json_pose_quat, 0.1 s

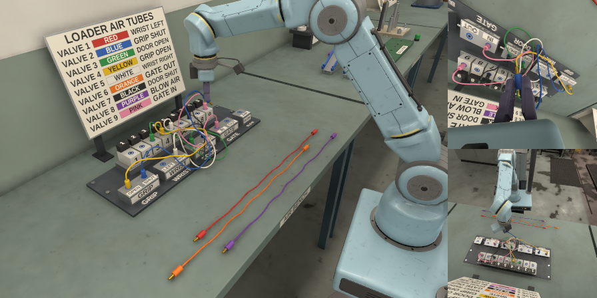R 634 12 1061, 1 2 -100, -56 83 1, 12. Base. Camera 160 735 1472, 42 -71 -57, -87 -49 -3
{"arm": {"position": [0.634, 0.012, 1.061], "rotation": [0.010, -0.291, 0.957, 0.009], "gripper": 0.012}, "base": [0.000, 0.000, 0.000]}

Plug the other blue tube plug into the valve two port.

{"arm": {"position": [0.657, 0.038, 1.062], "rotation": [0.070, -0.237, 0.969, 0.024], "gripper": 0.000}}
